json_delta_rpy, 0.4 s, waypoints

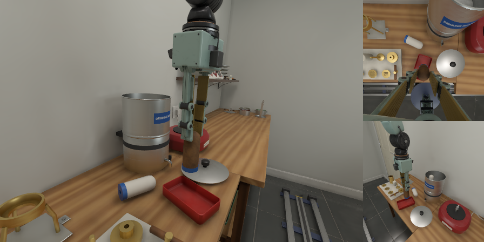R 595 46 230, 0 0 -100, -13 -99 0, 44. Camera 414 471 372, 44 -86 -25, -88 -47 6

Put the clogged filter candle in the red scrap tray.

{"arm": {"position": {"x": -11.5, "y": 7.1, "z": -55.6}, "rotation": {"roll": 0.5, "pitch": 0.2, "yaw": 1.0}, "grip": 0.20}}
